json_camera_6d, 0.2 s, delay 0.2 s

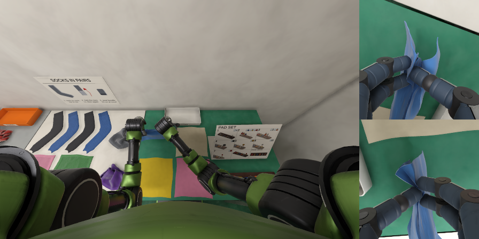R -83 87 871, 0 51 86, -2 86 -51, 0, tips 0 -5 142, 12 6 144, -12 7 144. L -259 86 871, 0 51 86, -24 -84 49, 0, tips 0 -3 142, 12 -17 145, -12 -17 145. Base. Head 0 58. Camera 1729, 0 -53 -85
{"right": {"position": [-0.083, 0.087, 0.871], "rotation": [1.000, 0.022, -0.012, -0.025, 0.858, -0.513], "gripper": 0.000, "thumb": [0.000, -0.005, 0.142], "index": [0.012, 0.006, 0.144], "middle": [-0.012, 0.007, 0.144]}, "left": {"position": [-0.259, 0.086, 0.871], "rotation": [-0.971, 0.207, -0.123, -0.240, -0.836, 0.493], "gripper": 0.000, "thumb": [0.000, -0.003, 0.142], "index": [0.012, -0.017, 0.145], "middle": [-0.012, -0.017, 0.145]}, "base": [0.000, 0.000, 0.000], "head": [0.001, 1.013]}

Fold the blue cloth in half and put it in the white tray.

{"right": {"position": [-0.073, 0.056, 0.852], "rotation": [0.999, 0.026, -0.024, -0.035, 0.872, -0.489], "gripper": 0.000, "thumb": [0.000, 0.007, 0.135], "index": [0.012, -0.005, 0.139], "middle": [-0.012, -0.004, 0.139]}, "left": {"position": [-0.248, 0.055, 0.852], "rotation": [-0.978, 0.182, -0.101, -0.209, -0.855, 0.475], "gripper": 0.000, "thumb": [0.000, -0.015, 0.134], "index": [0.012, -0.005, 0.141], "middle": [-0.012, -0.005, 0.141]}, "base": [0.000, 0.000, 0.000], "head": [0.001, 1.013]}
